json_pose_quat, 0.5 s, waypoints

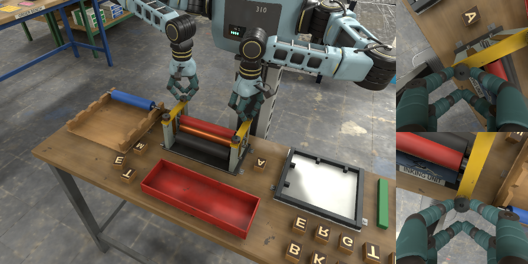R 383 -121 962, 0 0 -100, 35 -93 0, 19, tips 19 -18 130, 19 18 131, -19 6 127, -19 -6 127. L 387 99 961, 0 0 -100, 89 -45 0, 20, tips 19 18 130, 19 -18 131, -19 -5 127, -19 6 127. Base. Camera 1025 273 1469, -65 -35 -67, -46 89 -1
{"right": {"position": [0.383, -0.121, 0.962], "rotation": [0.001, 0.984, 0.180, -0.001], "gripper": 0.019, "thumb": [0.019, -0.018, 0.130], "index": [0.019, 0.018, 0.131], "middle": [-0.019, 0.006, 0.127], "ring": [-0.019, -0.006, 0.127]}, "left": {"position": [0.387, 0.099, 0.961], "rotation": [0.002, -0.852, -0.524, 0.001], "gripper": 0.020, "thumb": [0.019, 0.018, 0.130], "index": [0.019, -0.018, 0.131], "middle": [-0.019, -0.005, 0.127], "ring": [-0.019, 0.006, 0.127]}, "base": [0.000, 0.000, 0.000]}

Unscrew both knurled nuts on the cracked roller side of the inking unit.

{"right": {"position": [0.401, -0.133, 0.962], "rotation": [0.000, 0.680, 0.733, -0.001], "gripper": 0.004, "thumb": [0.019, -0.003, 0.124], "index": [0.019, -0.006, 0.121], "middle": [-0.019, -0.007, 0.120], "ring": [-0.019, 0.007, 0.120]}, "left": {"position": [0.410, 0.103, 0.962], "rotation": [-0.001, -0.372, -0.928, 0.000], "gripper": 0.005, "thumb": [0.019, 0.002, 0.124], "index": [0.019, 0.008, 0.120], "middle": [-0.019, 0.007, 0.120], "ring": [-0.019, -0.006, 0.121]}}
